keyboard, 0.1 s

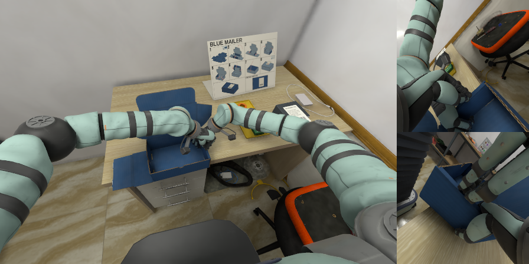R 28 608 386, 0 100 0, -97 0 -24, 4, tips 12 33 103, 17 48 103, 3 49 103. L 42 534 333, 1 100 1, -95 1 -31, 0, tips 10 -37 104, 19 -38 104, 4 -43 104. Base. Head -12 47. Camera 621, 2 79 61, 100 -2 0

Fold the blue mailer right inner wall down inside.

R> x4 thumb 0 -1 1 L> a1 thumb 0 4 2 index 0 -2 1 middle -1 -2 1
